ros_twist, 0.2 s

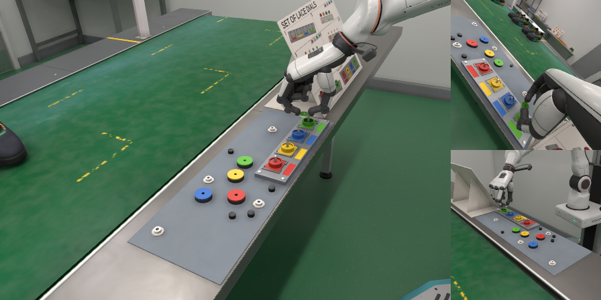R 643 33 55, 4 3 -100, 85 53 5, 7, tips 25 45 155, 26 84 157, 9 62 97, -14 58 87, -30 57 78. Camera 183 839 551, 57 -61 -55, -76 -65 -6

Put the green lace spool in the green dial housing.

twist: {linear: {x: 0.001, y: -0.090, z: -0.029}, angular: {x: 0.01, y: 0.00, z: 0.07}}
gripper: {position: 0.004}
thumb: {thumb_x: 0.000, thumb_y: 0.000, thumb_z: 0.000}
index: {index_x: 0.000, index_y: 0.000, index_z: 0.000}
middle: {middle_x: 0.000, middle_y: 0.000, middle_z: 0.000}
ring: {ring_x: 0.000, ring_y: 0.000, ring_z: 0.000}
little: {little_x: 0.000, little_y: 0.000, little_z: 0.000}
